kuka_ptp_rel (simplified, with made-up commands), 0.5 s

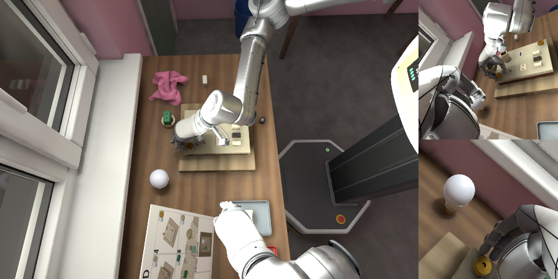R joints 57 29 -79 95 23 -70 83, 663 -7 86, 0 0 -100, 99 11 0, 33, tips 15 26 134, 26 75 135, 7 76 135, -11 43 71. L joints 28 66 -18 130 83 -74 -4, 531 269 288, 0 0 -100, -51 86 1, 73, tips 9 10 133, 16 -111 135, 7 -47 80, -11 -43 71. Torso joints 801. Base. Camera 578 290 871, 2 -37 -93, -100 0 -3

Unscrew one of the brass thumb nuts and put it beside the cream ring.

R: PTP_REL {A1 -1.20, A2 -13.19, A3 6.63, A4 -11.68, A5 -0.16, A6 -27.55, A7 28.24}
R: GRIP(15.2)
R: SET_thumb({thumb_x 0.9, thumb_y 7.9, thumb_z 0.0})
R: SET_index({index_x 0.4, index_y -8.7, index_z 0.4})
R: SET_middle({middle_x 0.0, middle_y -8.2, middle_z 0.2})
L: PTP_REL {A1 0.18, A2 -0.05, A3 -0.10, A4 0.14, A5 -0.09, A6 -0.11, A7 0.25}
L: GRIP(72.5)
